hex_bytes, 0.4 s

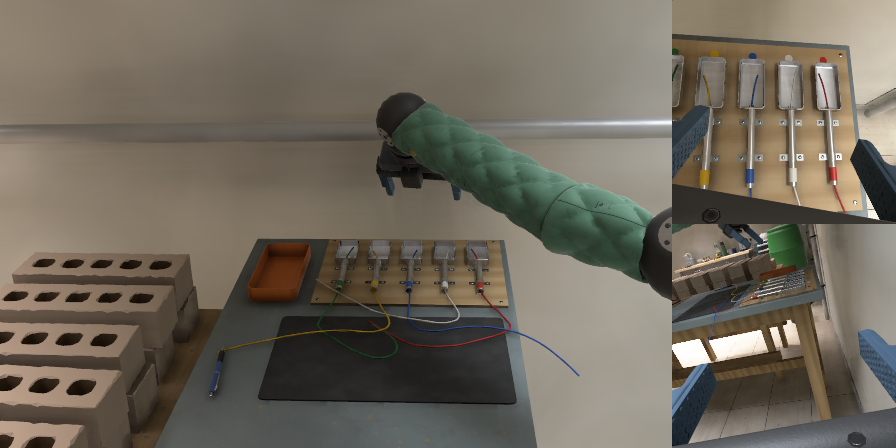R 844 613 1469, -100 7 2, 2 3 100, 110. L 130 535 1403, 19 79 58, 95 0 -31, 110. Camera 1544, -2 39 92, 100 5 0

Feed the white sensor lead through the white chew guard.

done
